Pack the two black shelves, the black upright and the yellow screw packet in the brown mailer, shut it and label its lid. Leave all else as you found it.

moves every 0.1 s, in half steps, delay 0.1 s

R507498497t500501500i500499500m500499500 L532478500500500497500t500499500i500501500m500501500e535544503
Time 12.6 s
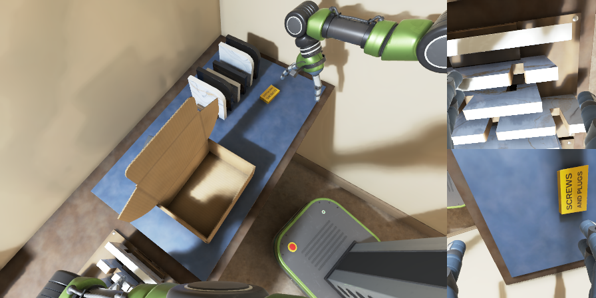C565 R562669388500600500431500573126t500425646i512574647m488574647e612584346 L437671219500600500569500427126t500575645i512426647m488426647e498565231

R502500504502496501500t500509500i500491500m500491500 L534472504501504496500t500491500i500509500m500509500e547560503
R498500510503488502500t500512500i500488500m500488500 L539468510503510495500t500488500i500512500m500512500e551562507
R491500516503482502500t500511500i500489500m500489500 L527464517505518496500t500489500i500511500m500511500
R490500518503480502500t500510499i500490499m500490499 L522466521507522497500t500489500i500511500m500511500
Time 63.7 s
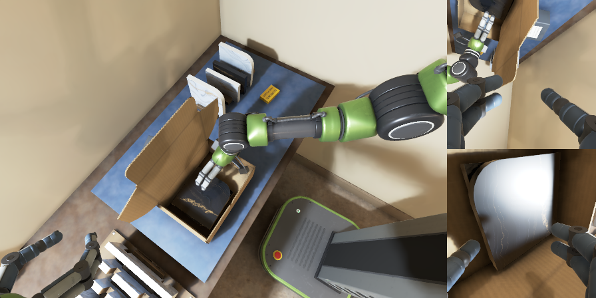C565 R481677305451577458457437435075t500449645i512542647m488541647e584598316 L437594253511563577401499515043t500531645i512470647m488470647e525597216

R503522502
R503512502508502496500
R503506502518502488500
R505504503528500481500t500501500
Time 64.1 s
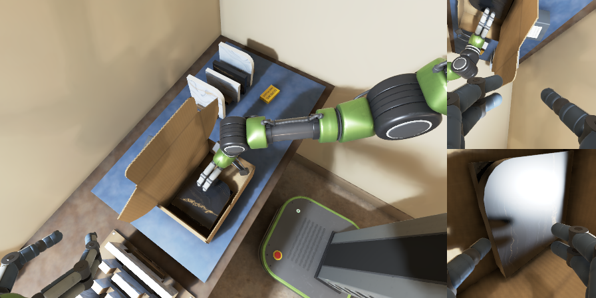C565 R481681306453579461455441433068t500456645i512542647m488541647e582597315 L437594253511563577401499515043t500531645i512470647m488470647e525597216

R505504503533500477500
R505506506537500475500
R507506507536500476500
R505502506526500484500
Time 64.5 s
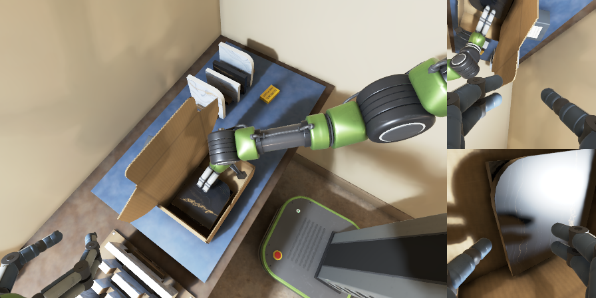C565 R482682307465591479448463423068t500457645i512542647m488542647e573593311 L437594253511563577401499515043t500531645i512470647m488470647e525597216

hold
hold
hold
hold
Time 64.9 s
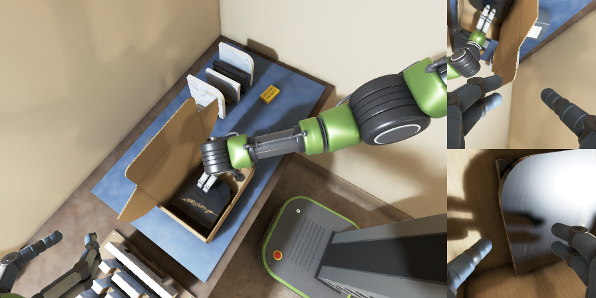C565 R482682307469594485447469421068t500457645i512542647m488542647e570591310 L437594253511563577401499515043t500531645i512470647m488470647e525597216

hold
hold
R502500501
hold
R503500502
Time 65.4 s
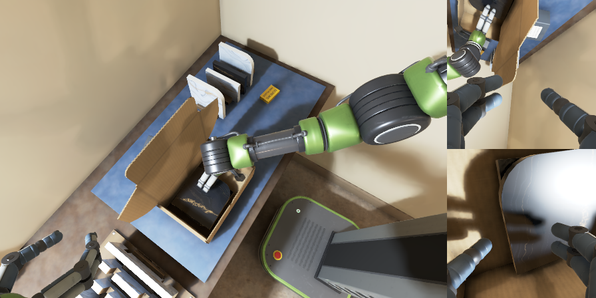C565 R482683307468594484447469421068t500457645i512542647m488542647e570591310 L437594253511563577401499515043t500531645i512470647m488470647e525597216

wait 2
R503468500506500495500t500509500i500492500m500492500
R502436501515500493500t500512500i500488500m500488500
R506404519523500502500t500512500i500488500m500488500
R521396544530502513500t500511500i500488500m500489500
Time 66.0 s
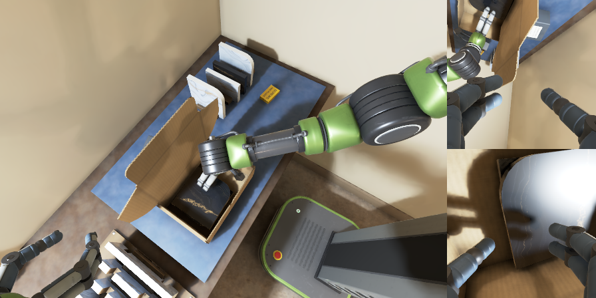C565 R482676308471595489446474420052t500465645i512535647m488534647e572592309 L437594253511563577401499515043t500531645i512470647m488470647e525597216

R541408578536506525500t500509499i500493499m500493499
R556430605541506536500t500502500i500497500m500497500
R566462622543506540500t500507498i500494498m500494498
R570488630542506542500t500517494i500486496m500486496
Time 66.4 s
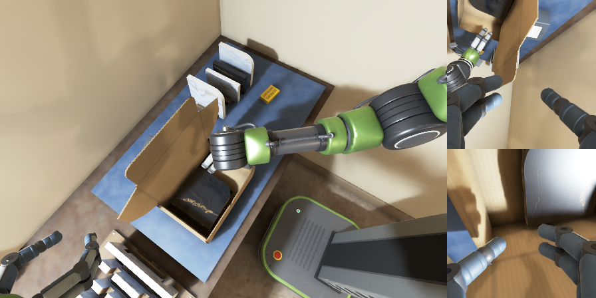C565 R488662322457590510447484416036t500473645i512527646m488526646e592601312 L437594253511563577401499515043t500531645i512470647m488470647e525597216

R572506631538506539500t500505499i500496499m500496499
R573518632536504540500t500495502i500503501m500503501
R572522631534504539500t500490504
R572528631534504539500
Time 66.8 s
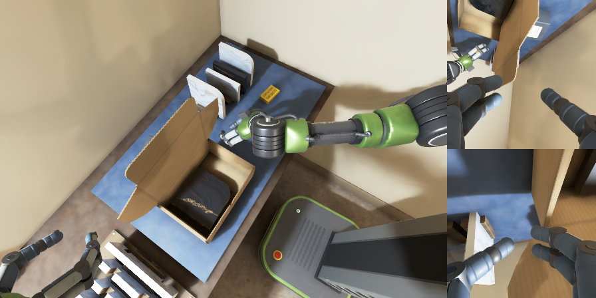C565 R498662342440575528448490415022t500481643i512520645m488520645e608604315 L437594253511563577401499515043t500531645i512470647m488470647e525597216

R572530631535504537500i500502501m500502501
R573534629534504536500
R574534628532504535500
R571534628530504533500
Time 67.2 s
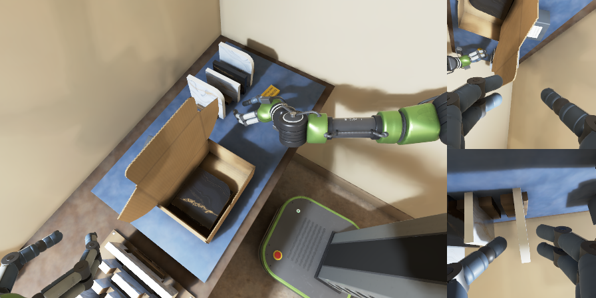C565 R511667368426550544447496415034t500474646i512525647m488525647e622605314 L437594253511563577401499515043t500531645i512470647m488470647e525597216

R566534625527506531500
R554532618522506528500
R526528599515504520500
R499526575508502513500
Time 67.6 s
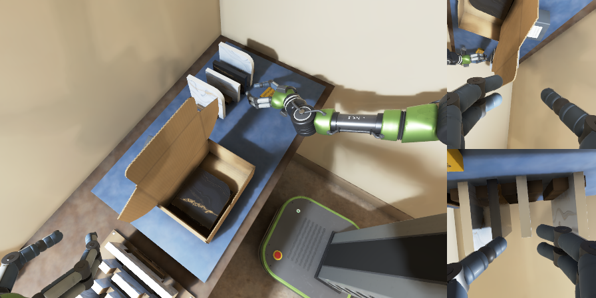C565 R521672390420529552445500416034t500474646i512525647m488525647e618605316 L437594253511563577401499515043t500531645i512470647m488470647e525597216

R488516545505502506500
hold
hold
hold
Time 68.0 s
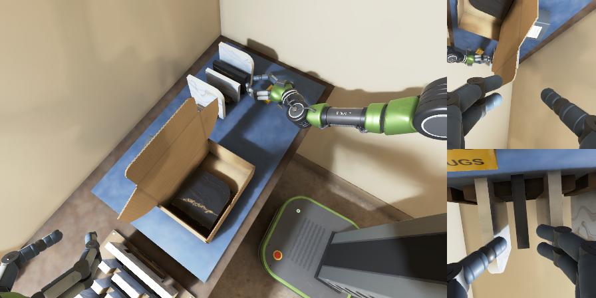C565 R520674398419524554445500417034t500474646i512525647m488525647e611604319 L437594254511563577401499515043t500531645i512470647m488470647e525597216

hold
R490502508t500504500i500496500m500496500
R476506517t500505500i500495500m500495500
R467510523t500505500i500495500m500495500
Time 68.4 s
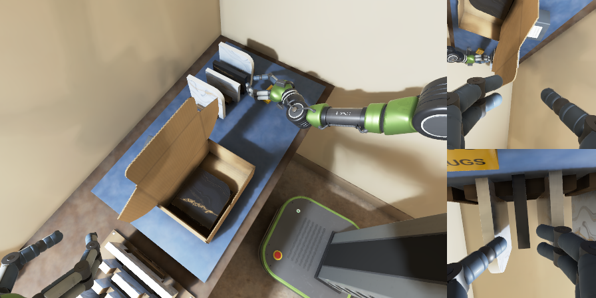C565 R519674398419524554445500417031t500476646i512524647m488524647e609604321 L437594253511563577401499515043t500531645i512470647m488470647e525597216

R467510523t500505500i500495500m500495500
R476508517t500505500i500495500m500495500
R486502510t500505500i500495500m500495500
R497500505t500505500i500495500m500495500
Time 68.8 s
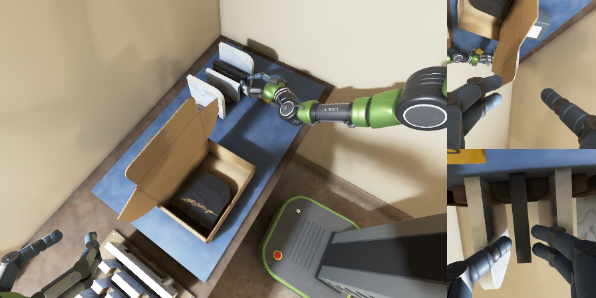C565 R513676402419524554445500417019t500482646i512518647m488518647e602603325 L437594254511563577401499515043t500531645i512470647m488470647e525597216

Rt500505500i500495500m500495500
Rt500501500i500498500m500499500
Rt500512494i500490496m500490496
Rt500524487i500481491m500481491
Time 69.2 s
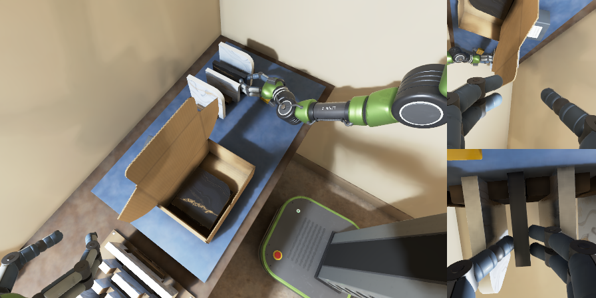C565 R513676402419524554445500417013t500485646i512515647m488515647e601603326 L437594253511563577401499515043t500531645i512470647m488470647e525597216

Rt500533479i500474486m500474486
Rt500531481
Ri500474487m500474487
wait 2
R506484499494500491500
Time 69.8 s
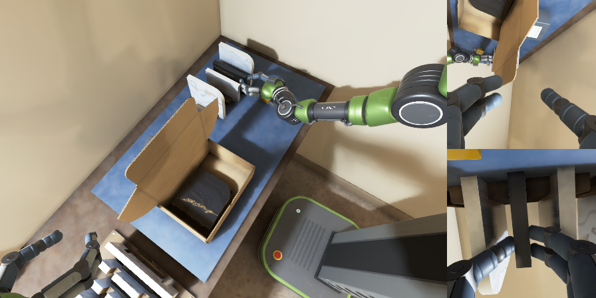C565 R513676402419524554445500417010t500487644i512514646m488514646e601603326 L437594253511563577401499515043t500531645i512470647m488470647e525597216

R508470499487502481500
R510452497481502472500
R512444494477500467500
R514442490476498464500
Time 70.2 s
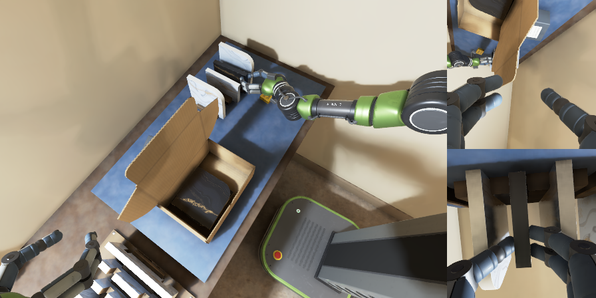C565 R513672402423537552444500417010t500487644i512514646m488514646e610604320 L437594253511563577401499515043t500531645i512470647m488470647e525597216

R515444489475498463500
R518448488476500461500
R519452487474500460500
R521456483474500460500
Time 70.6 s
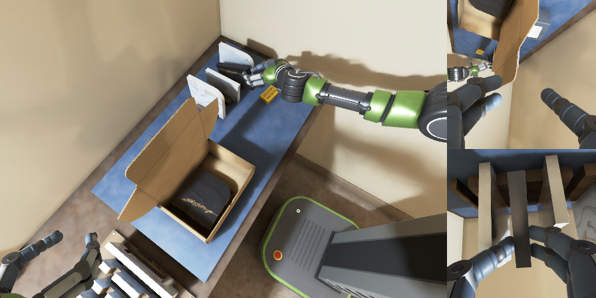C565 R516663400434561544444500417010t500487644i512514646m488514646e614605318 L437594253511563577401499515043t500531645i512470647m488470647e525597216

R524456483473500462500
R528458481473500462500
R531458480473498462500
R535456478474498460500
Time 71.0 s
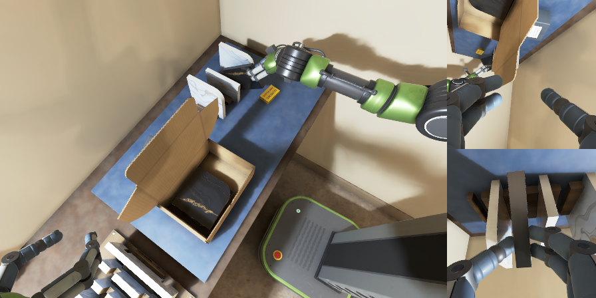C565 R521656397451581533444500417010t500487644i512514646m488514646e612604319 L437594254511563577401499515043t500531645i512470647m488470647e525597216

R535454478476500461500
R539452476476500461500t500529483
R540450472475500463500
R538448460471500465500
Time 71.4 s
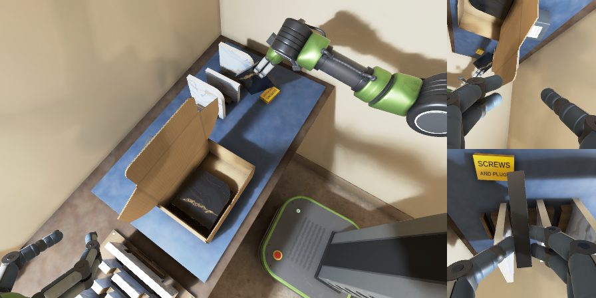C565 R526650393468592521445500417010t500487644i512514646m488514646e608604322 L437594254511563577401499515043t500531645i512470647m488470647e525597216

R528446446469500471500
R503452426468500487500
R475460407468500504500
R457468394469500517500
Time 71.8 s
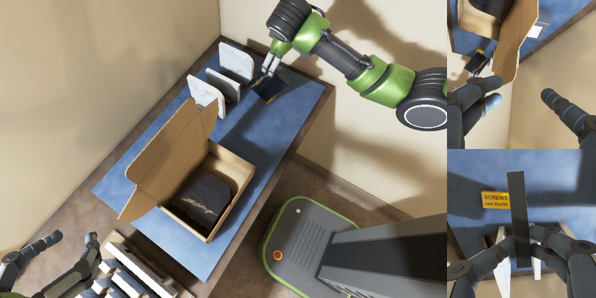C565 R531641384484599504445494417010t500487644i512514646m488514646e603603324 L437594254511563577401499515043t500531645i512470647m488470647e525597216

R448472390469502523500
R445474388468502524500
R443474389468502524500
R443474389470502525500
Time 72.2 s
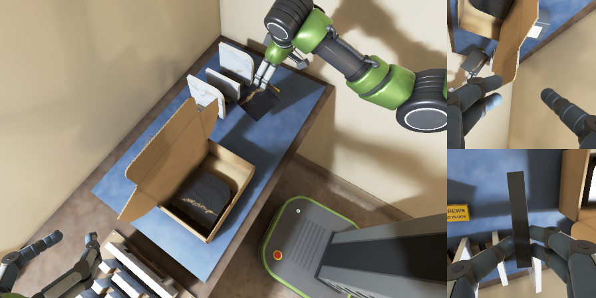C565 R522636364473595486446473420010t500487644i512514646m488514646e602603323 L437594253511563577401499515043t500531645i512470647m488470647e525597216

R442478391470502525500
R438490390472500519500
R435504391476498510500
R431522393480494501500
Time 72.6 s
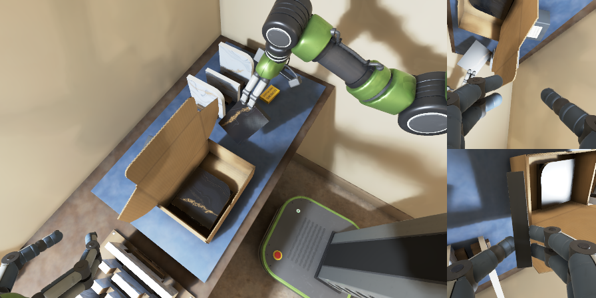C565 R510632342460586468452451427010t500487644i512514646m488514646e601603321 L437594253511563577401499515043t500531645i512470647m488470647e525597216

R429534396485492494500
R428540398487492491500
R429542399490492490500
R431542400490490490500
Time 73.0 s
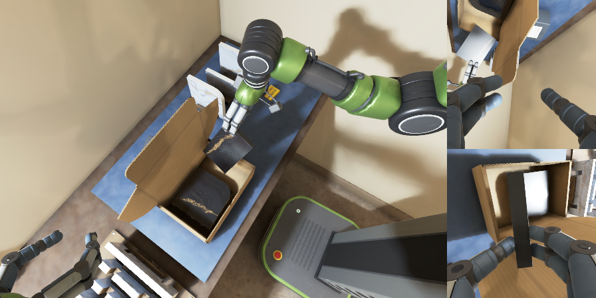C565 R497638324465584458453446430010t500487644i512514646m488514646e590600320 L437594253511563577401499515043t500531645i512470647m488470647e525597216

R433542401490490490500
R438540410490492490500
R446536423490492490500
R460530442492494494500
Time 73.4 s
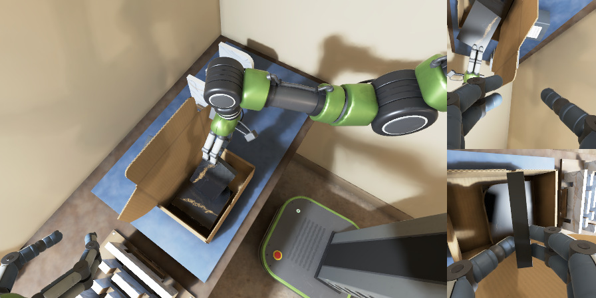C565 R485646306474583452454445430010t500487644i512514646m488514646e577595317 L437594253511563577401499515043t500531645i512470647m488470647e525597216

R471526458493496495500
R479522471494496498500
R484522477494496498500t500528484i500473486m500473486
R487522481494496498500
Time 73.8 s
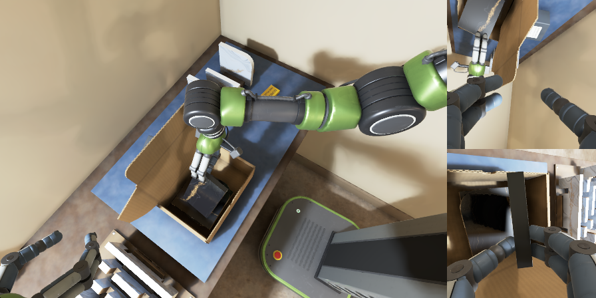C565 R480651299478582448454444431010t500487644i512514646m488514646e570591315 L437594253511563577401499515043t500531645i512470647m488470647e525597216

R488524482495498497500
R492516487497498498500
hold
hold
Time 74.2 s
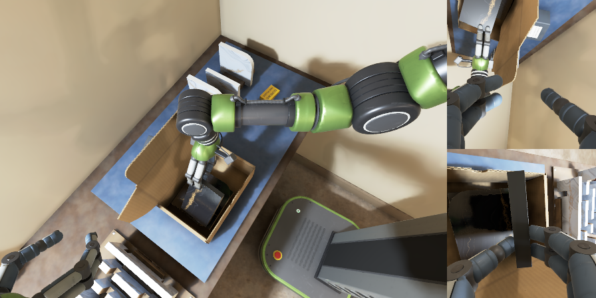C565 R477654296480581445454443432010t500487644i512514646m488514646e567589315 L437594253511563577401499515043t500531645i512470647m488470647e525597216

hold
hold
Re498506499 L504504501e497506500
R503498500e500514500 L503514500e497514500
Re500524500 L503522500e497524500
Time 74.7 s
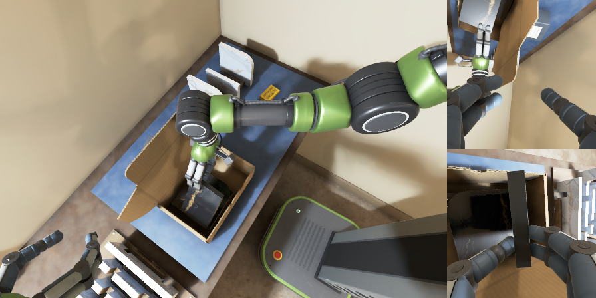C565 R477654296480581445454442432010t500487644i512514646m488514646e567589315 L437594253511563577401499515043t500531645i512470647m488470647e525597216

R503500500e500526500 L502524501e497526500
Re498522499 L503520502e497522500
hold
L504502501
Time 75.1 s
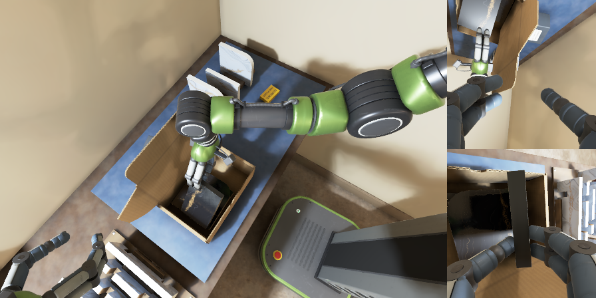C565 R477654296480581445454442432010t500487644i512514646m488514646e567594315 L437598253511563577401499515043t500531645i512470647m488470647e525602216

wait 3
Rt500527486i500475487m500474487
R505502503t500513494i500487495m500487495
R507506507502500501500t500499500i500500501m500500501
R512512514500500503500t500499500i500501500m500502500
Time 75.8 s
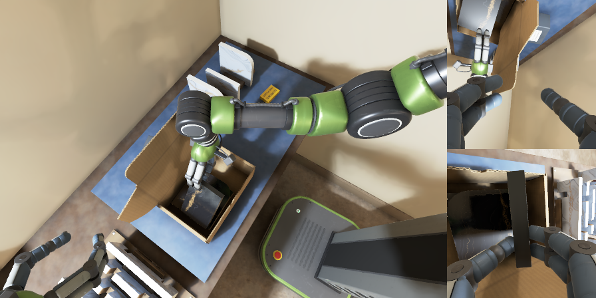C565 R477655296480581445454442432011t500486644i512514646m488514646e567594315 L437599253511563577401499515043t500531645i512470647m488470647e525602216

R515516518t500498500i500503500m500503500
R517522521498500503500t500498499i500504499m500504499
R518526523t500491500i500509500m500509500
R517534524498500503500t500480500i500517500m500517500
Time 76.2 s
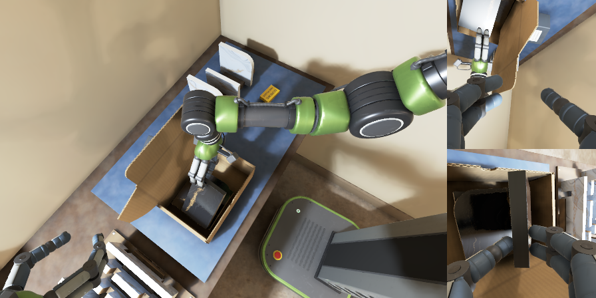C565 R479658299479580444455441432018t500482644i512518646m488518646e570596316 L437599253511563577401499515043t500531645i512470647m488470647e525602216

R518538523496500502500t500469499i500523500m500523500
R517542521496500502500t500470498i500518500
R516542519496500502500t500477498
R515544518498500503500m500505500
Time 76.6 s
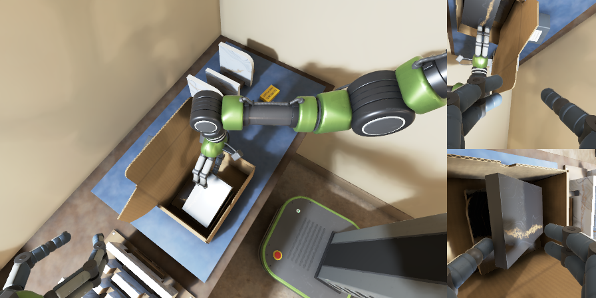C565 R482665303478579442456439434071t500451644i512539646m488539646e572597318 L437599253511563577401499515043t500531645i512470647m488470647e525602216

R514544515498502503500t500504501
R511542512498502503500t500511502
R509538509t500512502
R505530506499500502500
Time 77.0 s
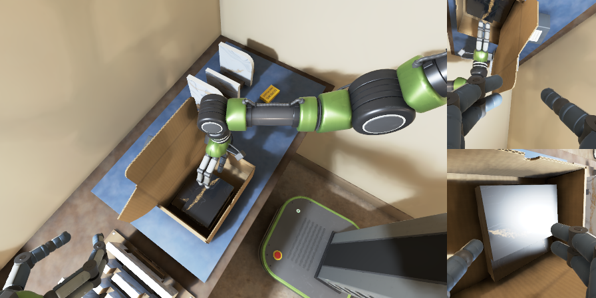C565 R483672305477578441457438435075t500449644i512541646m488541646e573598319 L437599253511563577401499515043t500531645i512470647m488470647e525602216

R503520502
R502510501508500496500
R503506502518500488500t500501500
R503504502528500481500
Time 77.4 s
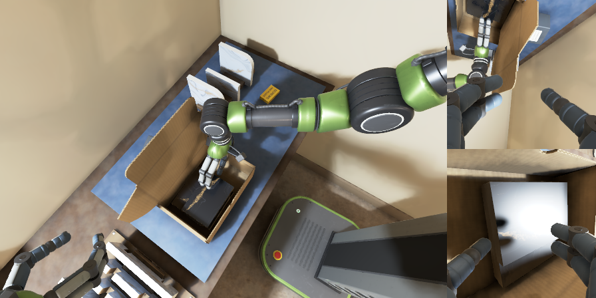C565 R484676306478579443456439434068t500456645i512541646m488542646e571597319 L437599253511563577401499515043t500531645i512470647m488470647e525602216

R505504503533500477500
R507506505537500475500
R507504507536500476500
R507502507526500484500
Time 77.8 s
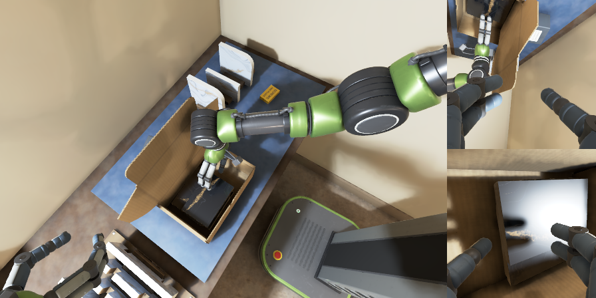C565 R484678307489591460449460424068t500457645i512541646m488542646e562591315 L437599253511563577401499515043t500531645i512470647m488470647e525602216

hold
hold
hold
hold
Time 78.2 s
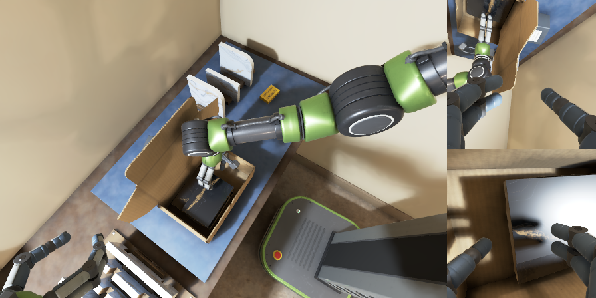C565 R485678307494594467447469421067t500457645i512541646m488542646e560589314 L437599253511563577401499515043t500531645i512470647m488470647e525602216

hold
hold
R503468500506500495500t500491500i500509500m500508500
R503438502513500492500t500484500i500514500m500514500
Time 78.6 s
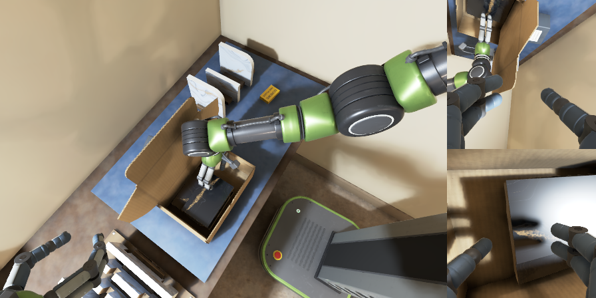C565 R485678308495595468447471421070t500456645i512542646m488543647e560589313 L437599253511563577401499515043t500531645i512470647m488470647e525602216

R513412524518496498500t500487500
R530408551520494509500
R553422584520494517500
R568442609519496518500
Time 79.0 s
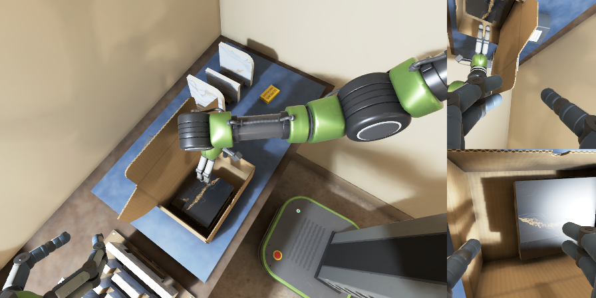C565 R487664313494597478449478417094t500443646i512554646m488555647e566593313 L437599253511563577401499515043t500531645i512470647m488470647e525602216

R576464625515500513500
R578480633511502508500
R577490635510506502500
R575494633508508499500
